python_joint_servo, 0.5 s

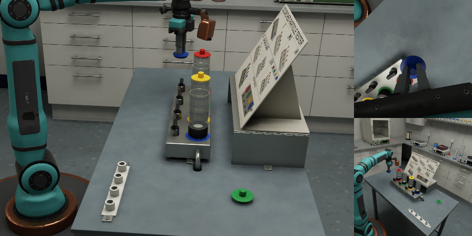R joints -58 -5 97 0 87 49, 349 469 181, -1 1 -100, -16 99 1, 16. Base. Camera 1331 -956 753, -51 74 -44, 81 58 2
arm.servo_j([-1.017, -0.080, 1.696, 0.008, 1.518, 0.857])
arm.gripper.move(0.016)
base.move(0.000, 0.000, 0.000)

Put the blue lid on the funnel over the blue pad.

arm.servo_j([-0.776, -0.152, 1.709, 0.001, 1.581, 0.616])
arm.gripper.move(0.000)
